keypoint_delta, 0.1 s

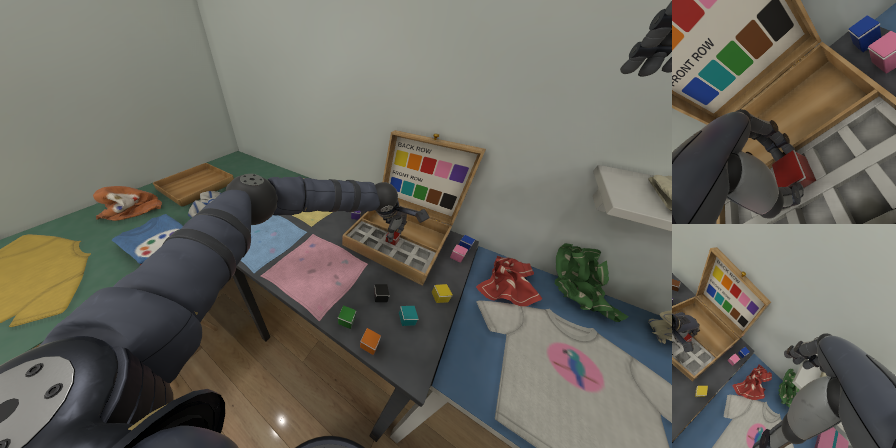R 312 23 254, 0 100 0, 42 0 91, 96, tips 15 -12 123, 21 106 124, 4 106 125, -13 107 122, -28 104 102. L 192 507 552, 0 100 0, -59 0 -81, 32, tips 16 -22 124, 24 -69 125, 7 -69 125, -10 -43 56, -22 -42 51. Base. Head 25 40. Camera 1373, 0 64 77, 100 0 0

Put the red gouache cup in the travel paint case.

R500500500 L500500500497500497503500504t500502500i500497500m500497500r500501500l500500500
